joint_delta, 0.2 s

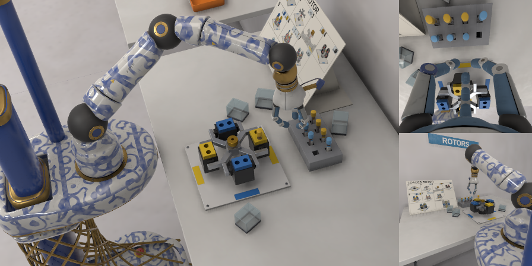R joints -21 54 -65 73 52 76 82, 627 -121 1052, 12 0 -99, -55 -83 -6, 25, tips 0 -21 146, 18 10 146, -18 10 146. Torso joints 581. Base. Camera 187 -1286 2358, 10 68 -73, 96 -26 -11

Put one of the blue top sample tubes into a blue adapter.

R554557534405530495546501t500501500i500500500m500500500
